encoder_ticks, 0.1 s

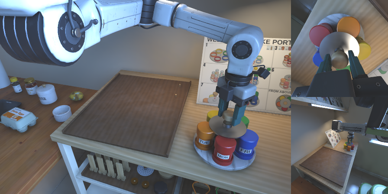R joints 1 88 103 102 -85 -78 118, 600 -347 131, 0 0 -100, 66 75 0, 43. Torso joints 507. Base. Camera 51 -287 531, 79 31 -54, 33 -94 -5
2055,3048,3215,3209,1079,1159,3391,43,507,0,0,2048

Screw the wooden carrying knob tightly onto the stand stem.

2055,3047,3217,3208,1081,1160,3397,60,506,0,0,2048
